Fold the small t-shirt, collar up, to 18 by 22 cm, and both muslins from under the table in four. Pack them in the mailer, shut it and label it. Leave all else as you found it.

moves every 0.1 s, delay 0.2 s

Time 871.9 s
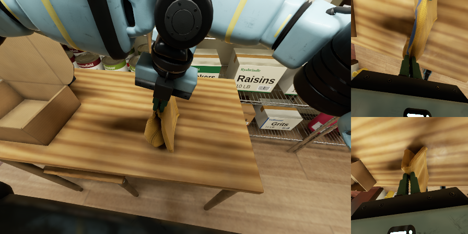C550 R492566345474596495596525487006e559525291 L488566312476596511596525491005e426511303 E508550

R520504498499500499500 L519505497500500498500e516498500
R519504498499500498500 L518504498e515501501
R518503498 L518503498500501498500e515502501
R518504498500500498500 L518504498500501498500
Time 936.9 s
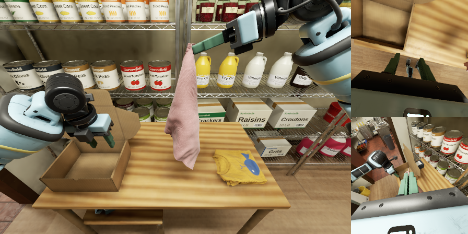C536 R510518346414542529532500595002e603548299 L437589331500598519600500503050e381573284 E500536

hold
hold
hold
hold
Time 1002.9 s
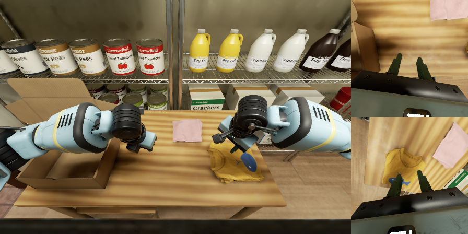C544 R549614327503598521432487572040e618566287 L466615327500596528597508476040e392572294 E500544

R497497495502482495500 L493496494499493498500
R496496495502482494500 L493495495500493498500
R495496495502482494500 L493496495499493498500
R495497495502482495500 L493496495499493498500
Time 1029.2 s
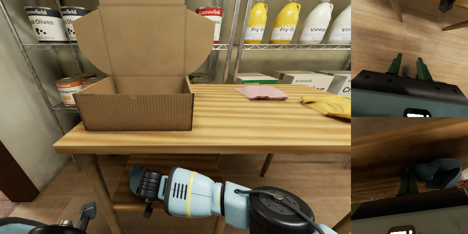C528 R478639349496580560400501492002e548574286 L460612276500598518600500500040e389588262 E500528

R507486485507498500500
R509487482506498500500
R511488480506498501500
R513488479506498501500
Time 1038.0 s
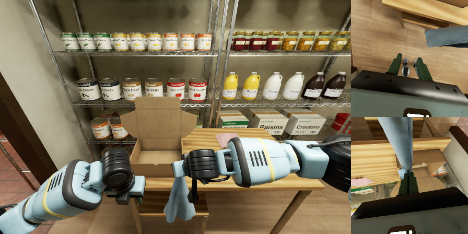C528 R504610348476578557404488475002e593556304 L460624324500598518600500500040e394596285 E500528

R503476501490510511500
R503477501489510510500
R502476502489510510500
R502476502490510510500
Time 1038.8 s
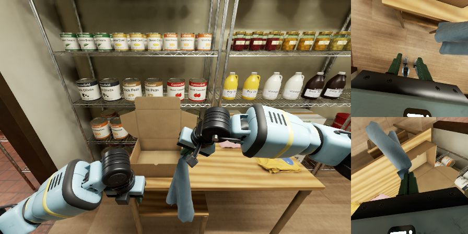C528 R506590350464584540411457511002e598550302 L460624324500598518600500500040e394596285 E500528

R502477501490510510500
R501477500490510510500
R501478500489510510500
R501477500490509510500
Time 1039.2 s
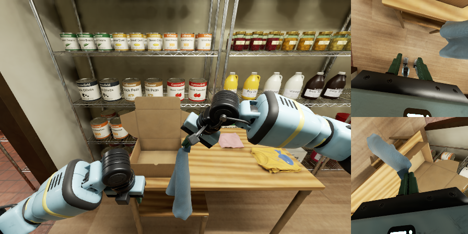C528 R507581350457584533421447531002e600549301 L460624324500598518600500500040e394596285 E500528

R502477500490509511500
R502478499490510511500
R501478499489510510500
R501478499490510510500
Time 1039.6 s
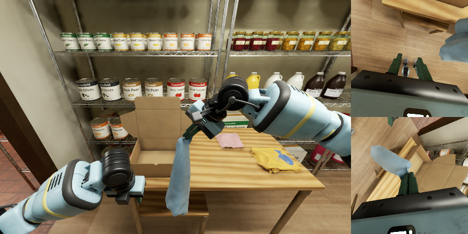C528 R508571350448581527436442550002e601548300 L460624324500598518600500500040e394596285 E500528

R501479499490510510500
R501479500490510511500
R501478500489509511500
R501478499489509511500
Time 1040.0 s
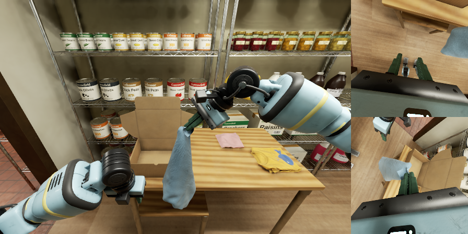C528 R508562350440577523453443568002e603547299 L460624324500598518600500500040e394596285 E500528

R501479499490510510500
R501479500490510510500e505494497
R501479500490510510500
R501479500490510510500
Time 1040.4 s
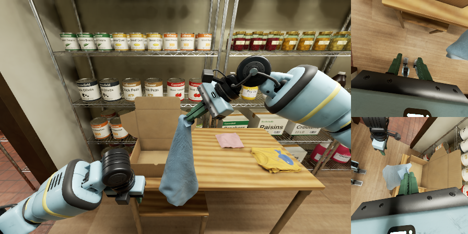C528 R509553349432570521472449582002e604545298 L460624324500598518600500500040e394596285 E500528

R501479499490509511500
R501480500490509511500
R501480500489510510500
R501479500489510510500
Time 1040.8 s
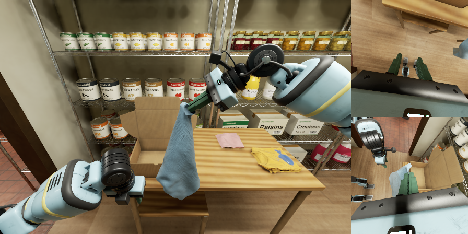C528 R509544349425562521492460591002e606544297 L460624324500598518600500500040e394596285 E500528

R501480500490510510500
R502480501490510511500
R501480500490509511500
R501480500490509510500
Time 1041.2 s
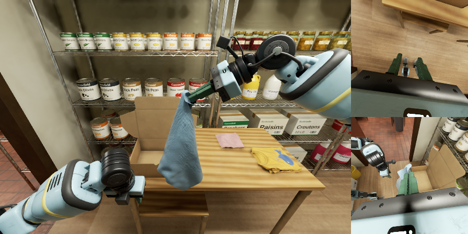C528 R510535349419554523511475596002e608543296 L460624324500598518600500500040e394596285 E500528

R501481500490510510500
R501481500490510510500
R501485501492508508500
R501489501494505506500
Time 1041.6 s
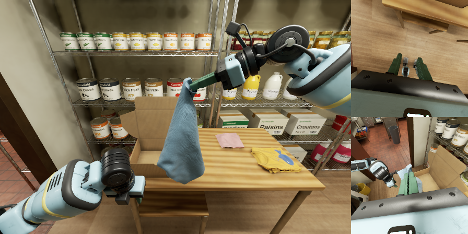C528 R510527349415545528528493596002e609542294 L460624324500598518600500500040e394596285 E500528

R501495500497503503500
R501498500499501501500
hold
hold
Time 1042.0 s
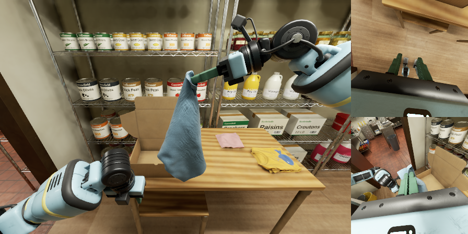C528 R511524349414542530533500594002e610541294 L460624324500598518600500500040e394596285 E500528

hold
B501499500
B502496500
B505492500
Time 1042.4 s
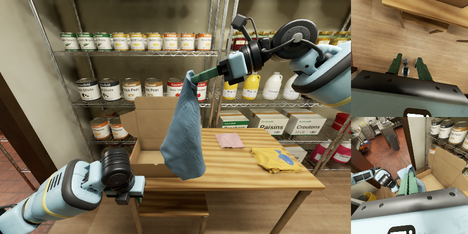C528 R511524349414542530533500595002e610541294 L460624324500598518600500500040e394596285 E500528

B508488500
B510484500
B512480500
B515477500
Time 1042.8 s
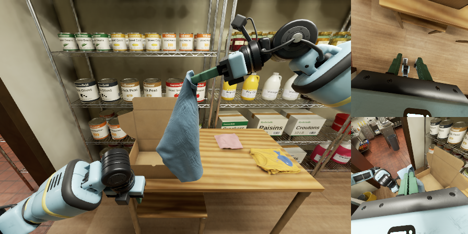C528 R511524349414542530533500595002e610541294 L460624324500598518600500500040e394596285 E500528

R501500500 B517474500
B519470500
B520468499
B521466499
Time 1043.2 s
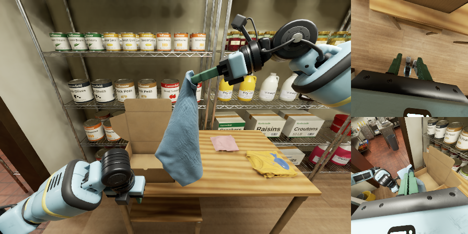C528 R511524349414542530533500595002e610541294 L460624324500598518600500500040e394596285 E500528

B523464500
B524463500
B524462500
B524461500
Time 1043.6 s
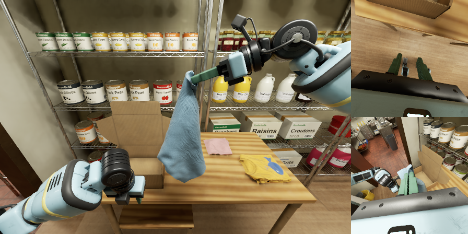C528 R511524349414542530533500595002e610541294 L460624324500598518600500500040e394596285 E500528

B525461500
B524462499
B524463499
B523464500
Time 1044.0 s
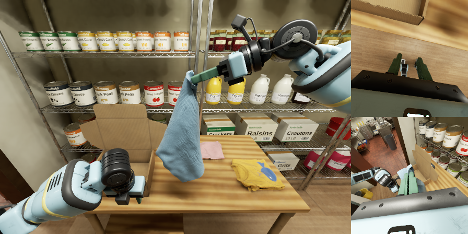C528 R510524349414542530533500595002e610541294 L459624324500598518600500500040e393596285 E500528

B522465500
B520467500
B518471500
B517474500
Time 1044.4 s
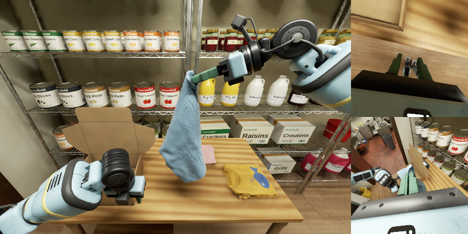C528 R510524349414542530533500595002e610541294 L459624324500598518600500500040e393596284 E500528

B515476500
B513480500
B510484500
B508488499
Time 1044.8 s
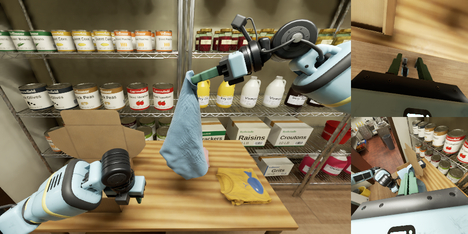C528 R510524349414542530533500595002e610541293 L459624324500598518600500500040e393596284 E500528

B505491500
hold
hold
hold
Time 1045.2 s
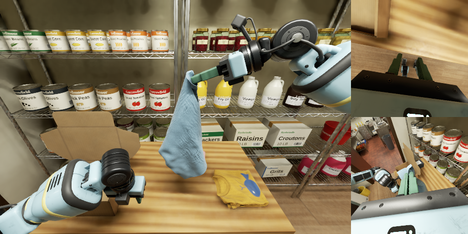C528 R510524349414542530533500595002e610541293 L459624324500598518600500500040e393596284 E500528

hold
hold
hold
hold
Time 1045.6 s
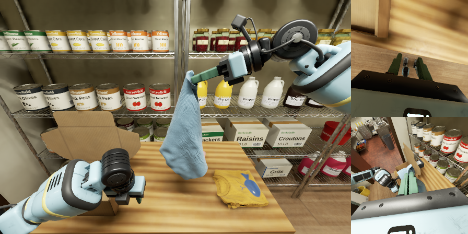C528 R511524349414542530533500595002e610541294 L460624324500598518600500500040e394596285 E500528

hold
hold
E500502
E500514
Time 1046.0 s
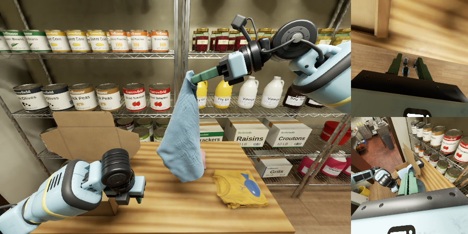C528 R511524349414542530533500595002e610541294 L460624324500598518600500500040e394596285 E500528

E500529
E500535
hold
hold
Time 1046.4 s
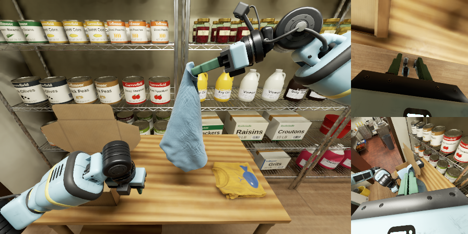C533 R510522350414542530532500595002e610539294 L460622324500598518600500500040e394594285 E500533

hold
hold
hold
hold
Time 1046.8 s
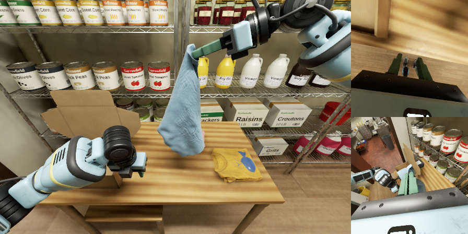C536 R510521350414542530532500595002e610538295 L459621325500598518600500500040e394593285 E500536

hold
hold
hold
hold
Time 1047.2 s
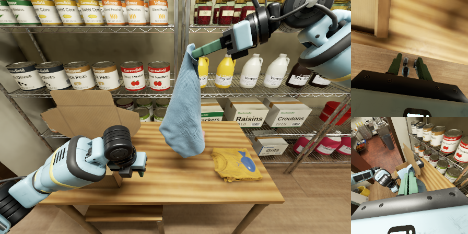C536 R510521350414542530532500595002e610538295 L459621325500598518600500500040e394593285 E500536

hold
hold
hold
hold
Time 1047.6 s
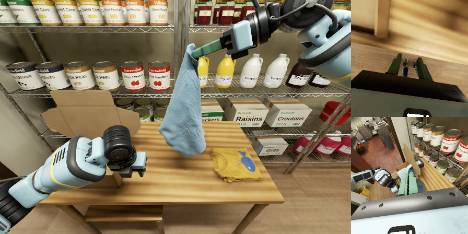C536 R510521350414542530532500595002e610538295 L459621325500598518600500500040e394593285 E500536

hold
hold
hold
hold
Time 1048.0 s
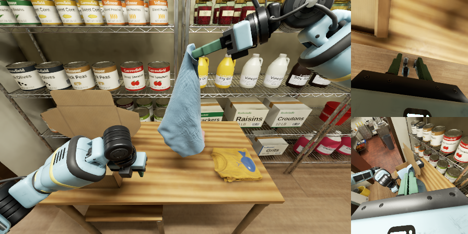C536 R510521350414542530532500595002e610538295 L459621325500598518600500500040e394593285 E500536

hold
hold
hold
L500498502502502498500
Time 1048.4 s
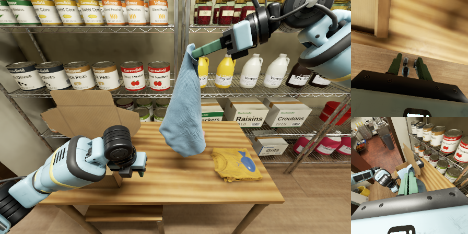C536 R510521350414542530532500595002e610538295 L459621325500598518600500500040e394593285 E500536

L500495505505505496500e489492497
L499493508508509494500
L499491510510511493500
L500491511510512492500
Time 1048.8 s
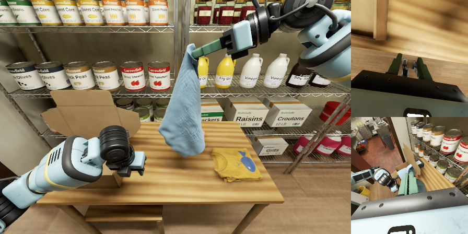C536 R510521350414542530532500595002e610538295 L459619327506597524600495493040e389591284 E500536

L500489511510512491500
L500489511510512491500
L500489511511512491500
L500490510511512491500
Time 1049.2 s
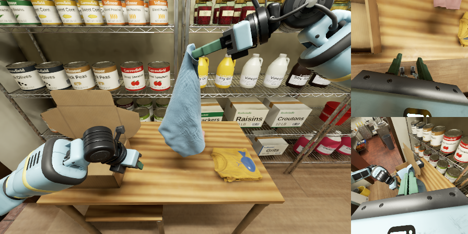C536 R510521350414542530532500595002e610538295 L459615331523590536596486474040e382589278 E500536

L500490509511512491500
L500489510511511491500
L500489510510511491500
L500489510510512492500
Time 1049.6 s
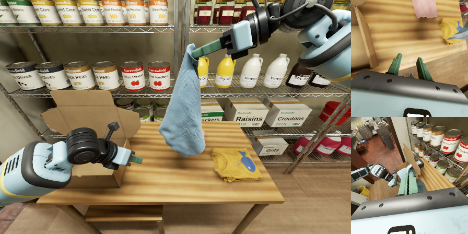C536 R510521350414542530532500595002e610538295 L459610336541579544587480455040e375588271 E500536

L500488509511512492497
L500488509511512491500
L500488509511512491500
L499489509511512491500
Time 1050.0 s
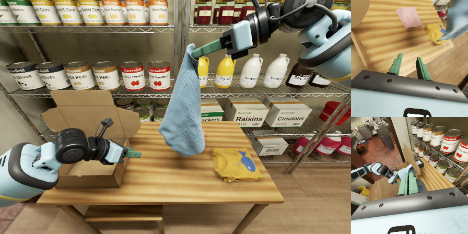C536 R510521350414542530532500595002e610538295 L459605340559566547575478437037e371586265 E500536

L500489508510512491500
L500488508510511492500
L499488508511511492500
L499488508511512491500
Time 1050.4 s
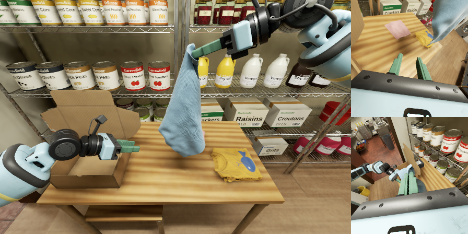C536 R510521350414542530532500595002e610538295 L459600343574551544560481422037e369586262 E500536

L499489508511512491500
L499488507511512492500
L499488507511512492500
L500487507511512491500
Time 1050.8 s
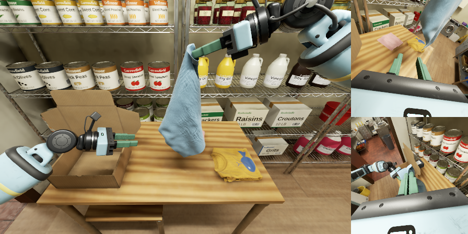C536 R510521350414542530532500595002e610538295 L459595347587534537543488411037e372591262 E500536

L500489506511511492500
L499491505509509493500
L499493504506507495500
L500496502503504497500
